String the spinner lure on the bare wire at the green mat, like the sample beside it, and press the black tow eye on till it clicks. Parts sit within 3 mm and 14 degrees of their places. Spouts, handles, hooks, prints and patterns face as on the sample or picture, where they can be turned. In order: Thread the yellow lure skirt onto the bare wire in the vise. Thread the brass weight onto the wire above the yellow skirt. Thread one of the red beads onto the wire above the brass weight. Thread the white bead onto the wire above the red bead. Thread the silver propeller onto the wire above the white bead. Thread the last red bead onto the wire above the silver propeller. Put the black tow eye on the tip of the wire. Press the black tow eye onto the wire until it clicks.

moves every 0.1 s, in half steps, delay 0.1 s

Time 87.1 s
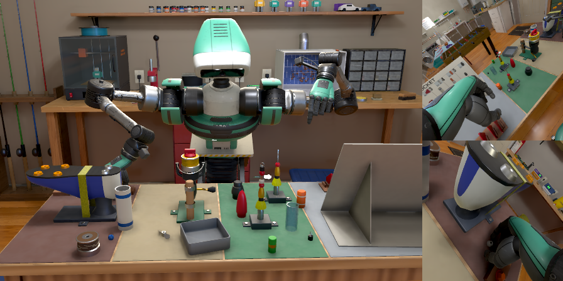C517 R420633534498600505407500464017t515524624i515570625m506544574r490540566l478539559e395560605 L585575560484599505530500595015t516474624i515432626m507457574r490460566l479461560e640575637

Rt500502500i500497500
R500498502t500504500i500495500
Ri500495500
Rt500503500i500494500
Rt500503500i501494500
Ri501494500
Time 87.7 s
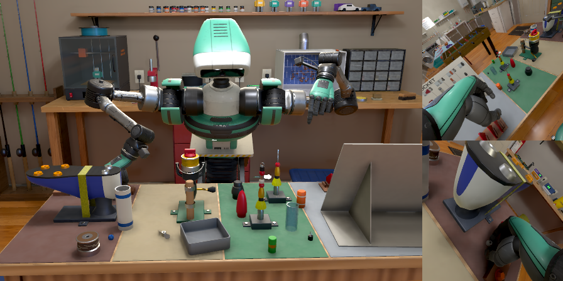C517 R421632534498600505407500464010t515528624i515564626m506544574r490540566l478539559e395560606 L585575560484599505530500595015t516474624i515432626m507457574r490460566l479461560e640575637

Rt500503501i501494500
Rt500503500i500494500
Rt500504500i500494500
Rt500502499i500497499
Rt500507498i501493497m500500498r500500499l500500499
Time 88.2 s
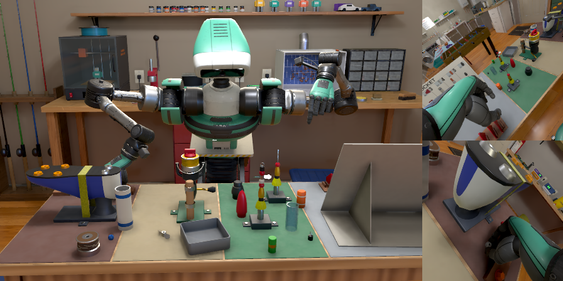C517 R421632534498600505407500464004t515531625i516557626m506544574r490540566l478539559e395560606 L585575560484599505530500595015t516474624i515432626m507457574r490460566l479461560e640575637

Rt501508498i502493497m500500497r500500497l501500497
Rt501509498i502492497m500500497
Ri501493498m500500497r500500497
Rm500500497r500500497l500500498
Rm500500497l500500498
